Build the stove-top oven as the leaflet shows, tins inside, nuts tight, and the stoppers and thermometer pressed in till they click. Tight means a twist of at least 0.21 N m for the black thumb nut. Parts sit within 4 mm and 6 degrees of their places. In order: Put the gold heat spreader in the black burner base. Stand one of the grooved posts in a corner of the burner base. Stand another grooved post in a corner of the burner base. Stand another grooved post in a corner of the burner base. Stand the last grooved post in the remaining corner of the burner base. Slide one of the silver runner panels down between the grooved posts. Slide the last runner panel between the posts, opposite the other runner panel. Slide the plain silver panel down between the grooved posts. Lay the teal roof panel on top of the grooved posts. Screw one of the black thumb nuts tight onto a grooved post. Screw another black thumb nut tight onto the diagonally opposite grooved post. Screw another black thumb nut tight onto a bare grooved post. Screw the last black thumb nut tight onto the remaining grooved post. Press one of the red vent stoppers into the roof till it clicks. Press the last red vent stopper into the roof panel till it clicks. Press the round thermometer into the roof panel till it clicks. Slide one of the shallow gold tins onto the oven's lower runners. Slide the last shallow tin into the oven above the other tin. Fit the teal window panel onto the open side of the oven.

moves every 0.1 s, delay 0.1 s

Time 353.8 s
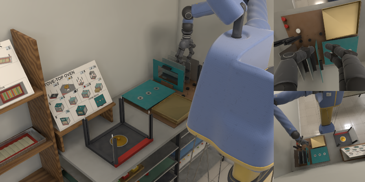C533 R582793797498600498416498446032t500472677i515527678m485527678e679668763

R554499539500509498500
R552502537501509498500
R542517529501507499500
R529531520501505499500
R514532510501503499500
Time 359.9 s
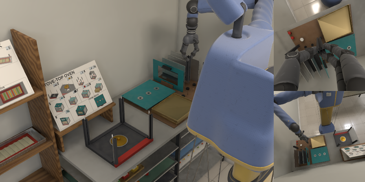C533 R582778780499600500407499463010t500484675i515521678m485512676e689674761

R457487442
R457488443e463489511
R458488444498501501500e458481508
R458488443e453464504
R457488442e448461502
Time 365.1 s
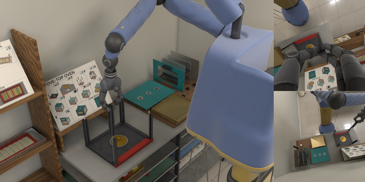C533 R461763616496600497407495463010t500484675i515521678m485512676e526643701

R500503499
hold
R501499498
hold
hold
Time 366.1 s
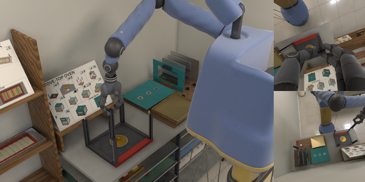C533 R461771616496600497407496463010t500484675i515521678m485512676e524647701

R500540498e491527499
R501544498e491531500
R501545499e491532500
R501545499e492533500
R501545499500500501500e493533500
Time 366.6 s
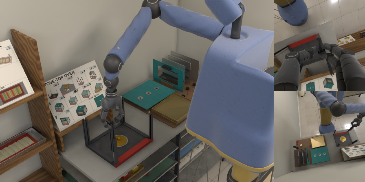C533 R461794616497600498407496463010t500484675i515521678m485512676e519661700

R501544499e494533500
R501537499500500502500e495526498
R501530499e497522500
R501520499
R501513499
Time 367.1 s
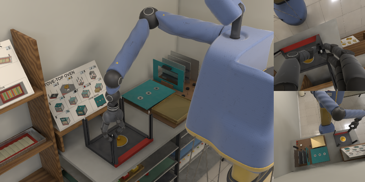C533 R461814616495600498407495463010t500484675i515521678m485512676e516675699

R501506499
hold
Rt500526487i500468484m500488496
hold
R501501499t500520491i500475489m500491497
Rt500507497i500491497m500497499
Rt500499500i500501500m500501500
Rt500498500i500502500m500502500
Rt500497500i500503500m500504500
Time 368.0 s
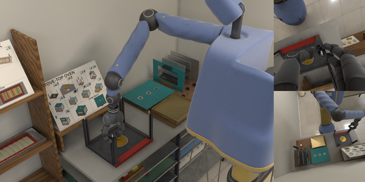C533 R461816616495600498407494463012t500483675i515522678m485513677e515678699

Rt500496500i500503500m500505500
Rt500491501i500506500m500512501
Rm500513501
Ri500501500m500510501
Ri500498500m500503501
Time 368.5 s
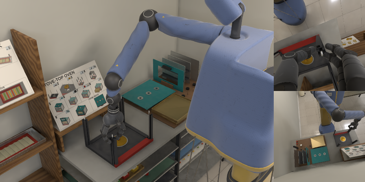C533 R461817616495600497407494463029t500475676i515528678m485524677e515678699

hold
hold
R500497499
R500487499
R501474500
R504458504e508472507
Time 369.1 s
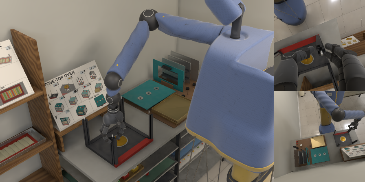C533 R461815616495600498407494463031t500473676i515526678m485527678e516677699

R510451511e514464513
R522459527e525468529
R535475543500500499500e534478542
R541488553
R543495555
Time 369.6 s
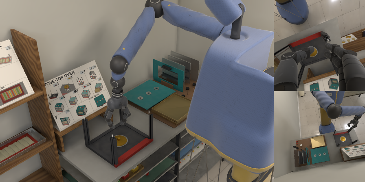C533 R469796626494600498407494463031t500473676i515526678m485527678e526662711

R544498555e546495548
R544498554e548492544
R543498553501500498500e550494543
R543499553e553497542
R543498553e557497540
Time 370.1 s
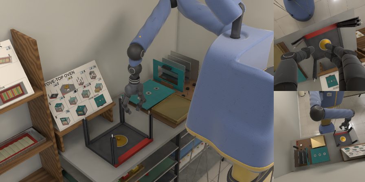C533 R491795656495600498407494463031t500473676i515526678m485527678e550658736

R543498554e560496537
R542498554e562497534
R542498553e564498531
R542498552500500498500e565499527
R542498553e566499523
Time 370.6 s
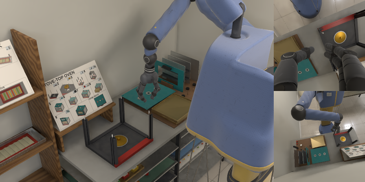C533 R513794685496600498407495463031t500473676i515526678m485527678e582656755

R542498553e570499521
R542498553501500499500e569501517
R542498553e568504513
R542497553e568504509
R542498553e568505506
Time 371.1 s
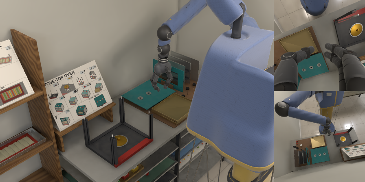C533 R535794714497600498407496463031t500473676i515526678m485527678e618655766

R542498553501500499500e567506503
R542498553e562507499
R542497553e559508496
R542497553e556508494
R541497553501500499500e555514494
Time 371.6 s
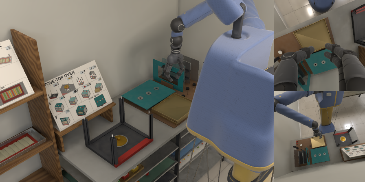C533 R557793743497600498407497462031t500473676i515526678m485527678e653658767

R542498553e553523493
R542498554e547525492
R542498554501501498500e543517491
R541497554e538520491
R541497554
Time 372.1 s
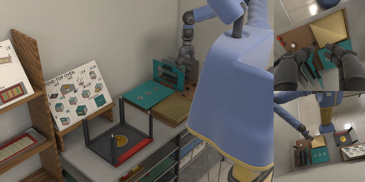C533 R579793772498600497407497463031t500473676i515526678m485527678e680667763

R542497554
R541497554502500499500
R542497554e515506494
R542497554e509502496
R541497554
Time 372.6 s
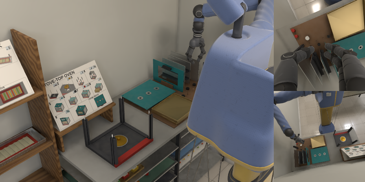C533 R601793801499600497407498463031t500473676i515526678m485527678e695674758

R541499554502500498500
R540503552
R532516542e488503506
R523530530
R511531516
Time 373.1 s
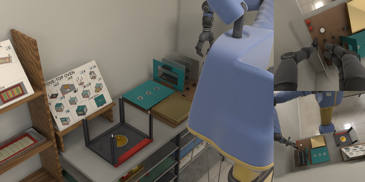C533 R621796828500600497407499463031t500473676i515526678m485527678e696676758

R504525505e492516505
R499512499e496514503
hold
R499498498
hold
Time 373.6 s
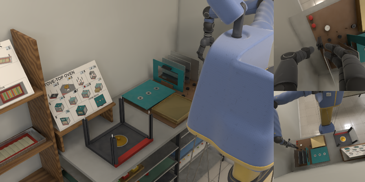C533 R624807833501600499407500463031t500473676i515526678m485527678e694680759

hold
hold
hold
hold
R498497498
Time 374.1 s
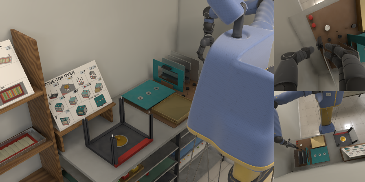C533 R624807833500600499407500463031t500473676i515526678m485527678e694680759

hold
hold
hold
R502505499
R503511499500499501500
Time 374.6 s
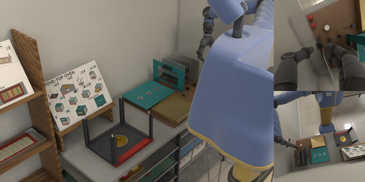C533 R624807833500600499407500463031t500473676i515526678m485527678e694680759

R502516498e497513502
R501516498e494515503
R500515498
R500512498
R500507498
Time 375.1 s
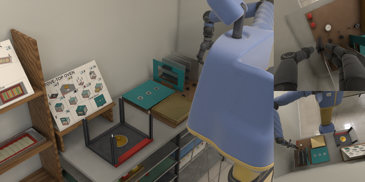C533 R624816833500600499408499462031t500473676i515526678m485527678e693685760

R500501498
hold
hold
Rt500504500i500496500m500495500
Rt500512500i500488500m500488500
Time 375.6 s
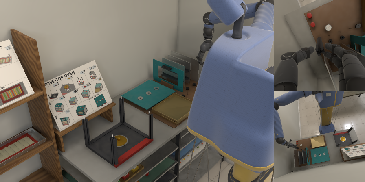C533 R624817833500600499408499462031t500473676i515526678m485527678e693686760

Rm500488500
Rt500507498i500494498m500494498
Rt500517492i500486494m500488495
Rt500527485i500478489m500482490
Rt500528485i500476489m500482491
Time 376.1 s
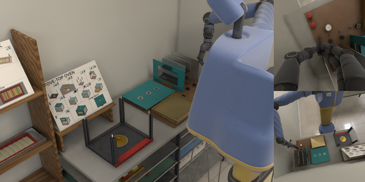C533 R624817833500600499408499462013t500482676i515520678m485515677e693686760

Rt500528486i500473489m500484494
Ri500473489
hold
Rt500525488i500474490m500487495
R500496498t500520491i500478492m500491497
R500487498t500519492i500479492m500493497
